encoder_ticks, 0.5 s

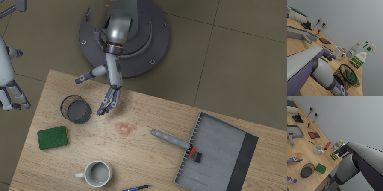R joints -17 10 99 -39 45 32, 527 -247 376, 0 0 -100, 100 0 0, 106, tips 16 -12 136, 28 115 137, 5 116 138, -18 116 134. L joints -40 64 119 26 -70 57, 527 -126 99, 47 -80 -38, -86 -50 0, 106, tips 16 12 136, 28 -115 137, 5 -116 138, -18 -116 134. Camera 749 14 1093, -20 3 -98, 13 99 0
1853,2164,3171,1610,2557,2412,106,16,-12,136,28,115,137,5,116,138,-18,116,134,1597,2782,3403,2342,1257,2700,106,16,12,136,28,-115,137,5,-116,138,-18,-116,134

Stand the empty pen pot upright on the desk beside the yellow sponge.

1852,2164,3171,1609,2557,2413,106,16,-12,136,28,115,137,5,116,138,-18,116,134,1599,2736,3458,2338,1248,2705,106,17,12,136,29,-115,137,5,-116,138,-18,-115,134
